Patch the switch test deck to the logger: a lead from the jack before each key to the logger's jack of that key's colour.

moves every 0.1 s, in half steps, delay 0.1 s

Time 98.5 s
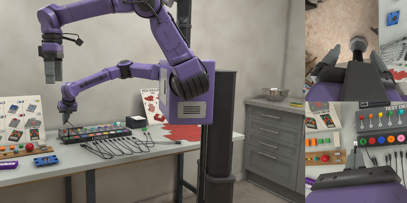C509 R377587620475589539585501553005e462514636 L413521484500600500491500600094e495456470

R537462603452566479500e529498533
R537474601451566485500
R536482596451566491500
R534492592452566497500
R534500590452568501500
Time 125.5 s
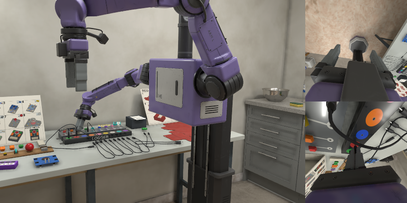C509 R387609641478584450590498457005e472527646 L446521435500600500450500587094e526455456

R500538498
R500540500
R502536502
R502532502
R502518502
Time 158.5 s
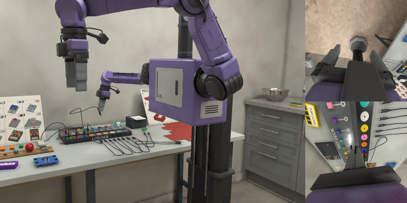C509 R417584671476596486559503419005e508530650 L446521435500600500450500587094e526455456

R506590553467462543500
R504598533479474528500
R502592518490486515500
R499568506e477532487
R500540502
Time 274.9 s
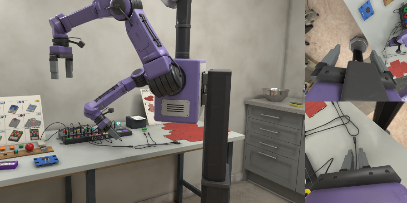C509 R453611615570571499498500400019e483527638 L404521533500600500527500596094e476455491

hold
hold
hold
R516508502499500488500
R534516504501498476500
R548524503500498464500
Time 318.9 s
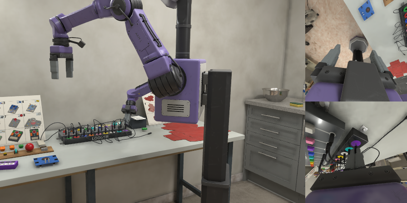C509 R457609681482584448596504473005e531526669 L404521533500600500526500596094e476455491

R500506500500500500500
hold
hold
hold
R500518500
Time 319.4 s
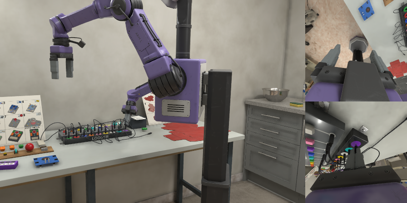C509 R457609681482583448596504473005e531527669 L404521533500600500526500596094e476455491

R500532500
R500542500
R502544500
R502542500
R502534500
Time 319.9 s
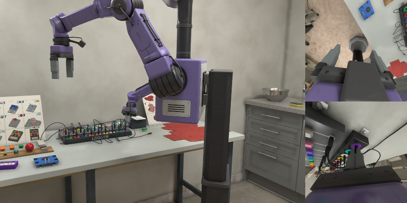C509 R457611681480582447596505473005e529528669 L405521532500600500527500596094e476455491

R502518500
R502500500
R502496500
hold
hold
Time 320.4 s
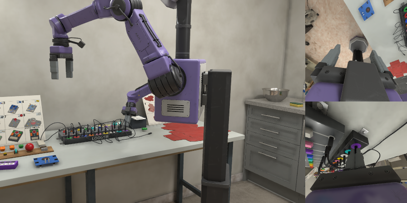C509 R457611681482583448596504473005e530528669 L404521533500600500526500596094e476455491

R500496500
hold
hold
R500496500500500500514
hold
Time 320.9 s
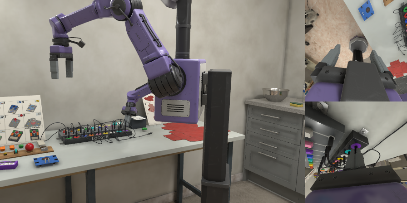C509 R457611681483584448596503473005e530527669 L404521533500600500526500596094e476455491

hold
hold
R504490504
R507468511
R521442512509512495500
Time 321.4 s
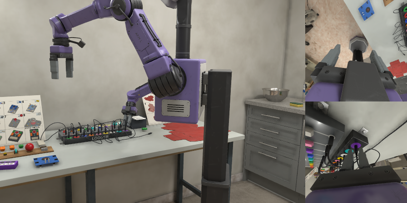C509 R457610681482584448596504473019e530527669 L404521533500600500526500596094e476455491

R539422508523530488500
R557422496540544480500
R568434483553546474500
R574458472562540467500
R572482466567532459500
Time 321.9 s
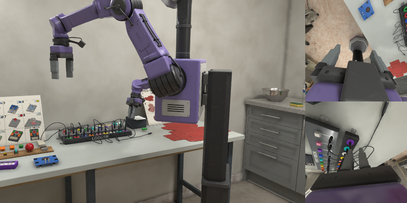C509 R467596681484595473588501452019e550520670 L404521533500600500526500596094e476455491

R570506463569524453500
R566524463568518449500
R560540464568512449500
R554552468568508447500e407512508
R545562473566506449500e385524503
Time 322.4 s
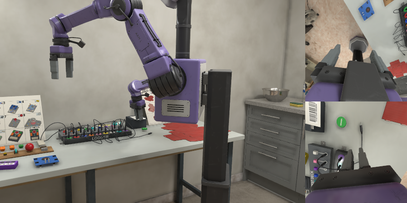C509 R481598673516596522580501439019e554520670 L404521533500600500526500596094e476455491

R534566480560504452500e372532496
R522558486549502461500
R513546491535500472500
R507528495522498482500
hold
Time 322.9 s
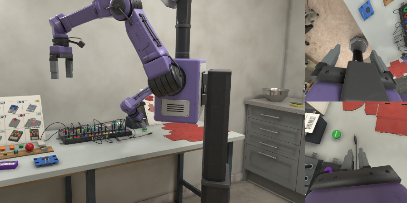C509 R487610670542573553578500438019e531525669 L404521533500600500526500596094e476455491

hold
R502500500
hold
hold
R510508515511502491500
R519518530520502484500
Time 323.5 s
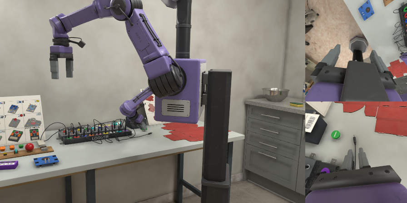C509 R487611670543571556579500438019e527526669 L404521533500600500526500596094e476455491

R527526543529500477500
R529528545529500477500
R530534541520500484500
R526540537e495528493
R523538529
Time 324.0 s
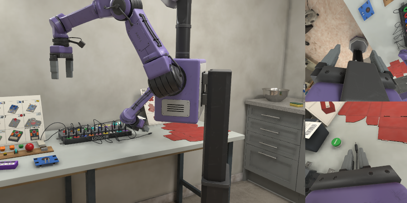C509 R492616678552554566578500438019e521530666 L404521533500600500526500596094e476455491

R516530520
R509518511
hold
hold
R500500500
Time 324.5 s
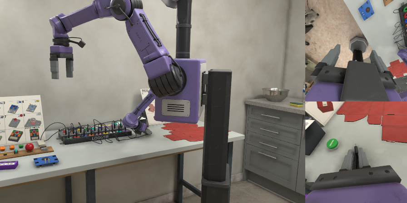C509 R495622682553553566578500438019e522533666 L404521533500600500526500596094e476455491

R502500500500498500481
hold
hold
hold
hold
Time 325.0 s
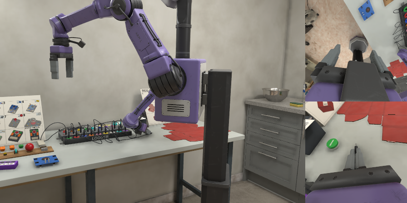C509 R496622682552553567579500438005e522533666 L404521533500600500526500596094e476455491

hold
R506480487495500506500
R511458475489500511500
R510426465473500523500
R502402464458502532500
R477388471447504540500
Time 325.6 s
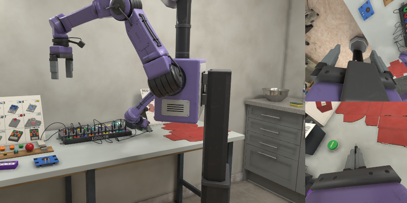C509 R497615678547563562579500439005e528529669 L404521533500600500526500596094e476455491

R448386482445504544500
R414396497447504544500
R387408506449506543500
R368424516453508539500
R355436520457508540500
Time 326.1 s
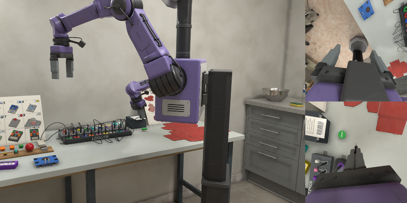C509 R483593676525592530577500436005e549520670 L404521533500600500526500596094e476455491

R348450526459508540500e437492501 Le502500500
R346460527461510540500
R344476529461512540500
R343490533463516544500
R347512536463520548500
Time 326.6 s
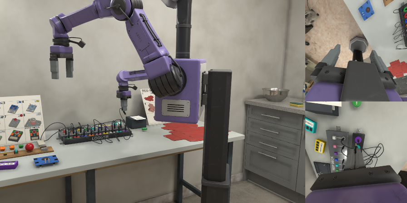C509 R451584681499600500571501430005e536518670 L404521533500600500527500596094e476455491

R363536535460524552500
R394570531462528554500e461550488
R431598527466530553500
R468610519475530544500
R493600513484524532500
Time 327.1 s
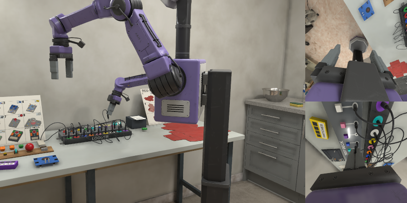C509 R427595687462590477557503418005e523524668 L404521533500600500526500596094e476455491

R506570501492516517500
R511540491
R512516481
R512506481
R509506487
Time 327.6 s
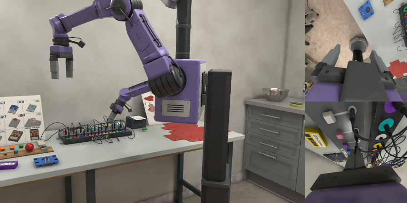C509 R428606686451584476549504413005e526530668 L404521533500600500526500596094e476455491

R505510492
R502516496
R500520498
R500516500
R500510500
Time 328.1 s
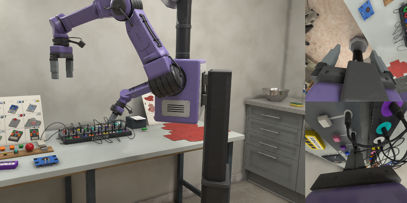C509 R428609685451584476549504413005e527530668 L404521533500600500526500596094e476455491

hold
R500506500500500500500
hold
hold
R500520500
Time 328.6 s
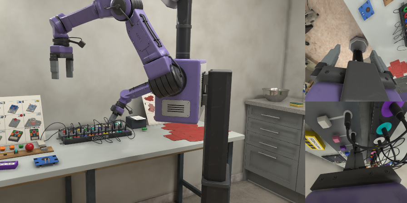C509 R428609685450583476549504413005e527531668 L404521533500600500527500596094e476455491

R500532500
R500542500
R502542500
R502544502
R502538502
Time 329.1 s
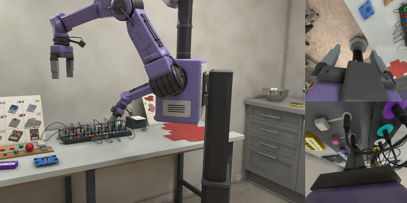C509 R428611685448582476548505413005e526532667 L405521532500600500526500596094e476455491

R500516502
R500500502
R500496502
hold
hold
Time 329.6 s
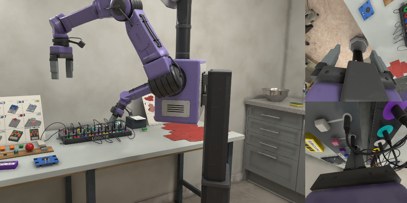C509 R428611685451584476549504413005e526531668 L404521533500600500526500596094e476456491

hold
hold
hold
R500496502500500500514
hold
hold
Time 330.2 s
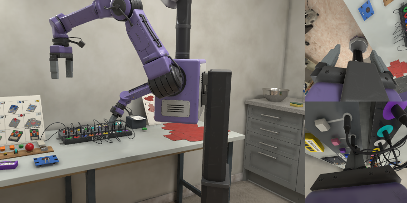C509 R428611685451584476549504413007e526531668 L404521533500600500526500596094e476455491

hold
R506490501
R514468502
R522440498505492494500e529476511
R531414489512476481500e525466509
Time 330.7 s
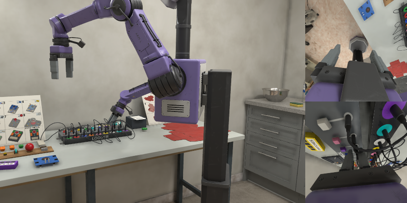C509 R429609685451584476549504413019e527530668 L404521533500600500526500596094e476455491

R535404474519460470500
R537408458529448459500
R534420443537442458500
R530430431543440458500
R527442420546440463500
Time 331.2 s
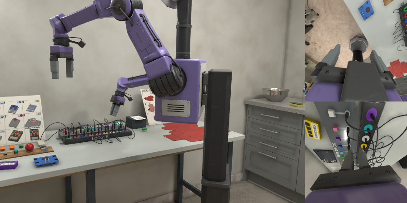C509 R436592680475594479571503430019e529523669 L404521533500600500526500596094e476455491

R524452412548440467500
R522464406549438471500e467482492
R519474403551438475500
R515482401555438480540
R513490403556438486540
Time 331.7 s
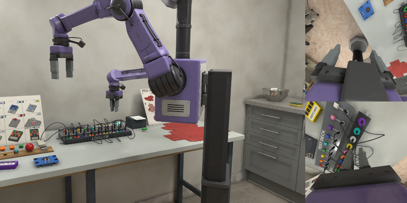C509 R441582662500600508595502468019e523517668 L404521533500600500526500596094e476455491

R514496409555438492540
R513502417555436498535e458502483
R512506429552440502500
R508510443548444505500
R507510458539454508500
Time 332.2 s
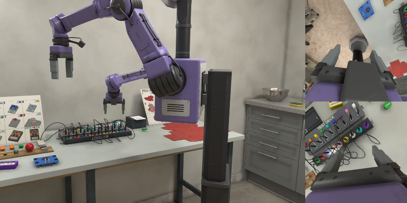C509 R443581643493588546599501513094e515516665 L404521533500600500526500596094e476455491

R505510474527466507500
R504506486517480506500
hold
hold
hold
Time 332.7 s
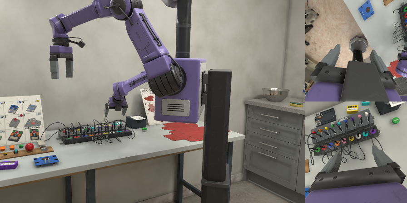C509 R444583638477577560593500536094e512517664 L404521533500600500527500596094e476455491

hold
hold
hold
hold
hold
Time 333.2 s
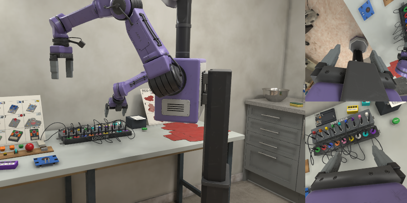C509 R444583638477576560593500536094e512517664 L404521533500600500526500596094e476455491

hold
hold
hold
hold
hold
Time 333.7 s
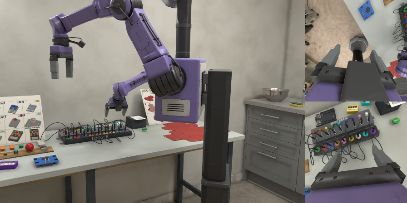C509 R444583638477577560593500536094e512517664 L404521533500600500526500596094e476455491

done
